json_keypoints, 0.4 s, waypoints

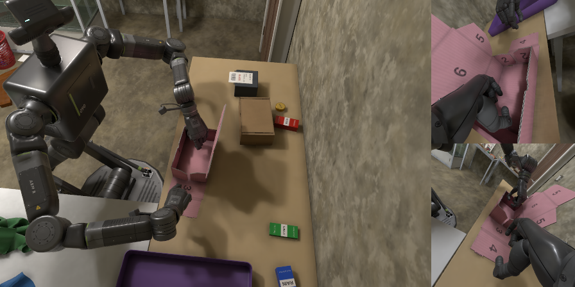R 484 -227 66, -1 19 -98, -6 98 19, 33, tips 15 14 109, 15 80 110, 6 43 74, -10 40 67, -21 39 60. L 462 57 49, -1 1 -100, -69 73 2, 15, tips 17 -26 106, 17 -68 108, 6 -44 74, -10 -40 66, -21 -39 60. Base. Camera 715 -625 1053, -14 57 -81, 97 25 1
{"right": {"points": [485.0, -249.9, 183.9, 485.7, -253.4, 61.0, 482.6, -201.4, 71.0], "thumb": [15.5, 13.7, 109.0], "index": [15.5, 80.4, 110.0], "middle": [6.0, 43.2, 74.3], "ring": [-9.9, 40.4, 66.5], "little": [-21.2, 38.9, 59.9]}, "left": {"points": [464.2, 55.9, 169.3, 450.5, 70.0, 49.7, 474.5, 44.6, 49.0], "thumb": [17.1, -25.7, 106.4], "index": [17.4, -67.7, 107.6], "middle": [6.2, -43.5, 74.2], "ring": [-9.9, -40.3, 66.2], "little": [-20.9, -39.3, 59.8]}, "base": [0.0, 0.0, 0.000]}

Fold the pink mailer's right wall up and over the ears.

{"right": {"points": [484.9, -249.9, 183.9, 485.7, -253.5, 61.0, 482.5, -201.3, 71.0], "thumb": [15.3, 14.4, 109.6], "index": [15.4, 81.1, 110.0], "middle": [5.9, 43.3, 74.1], "ring": [-9.3, 40.4, 65.9], "little": [-21.2, 38.8, 59.5]}, "left": {"points": [463.7, 56.1, 152.7, 449.9, 70.5, 33.1, 474.4, 44.6, 32.4], "thumb": [17.3, -24.9, 106.3], "index": [17.4, -68.3, 107.8], "middle": [6.1, -43.8, 74.2], "ring": [-10.0, -40.0, 66.0], "little": [-21.4, -39.4, 60.3]}, "base": [0.0, 0.0, -0.001]}
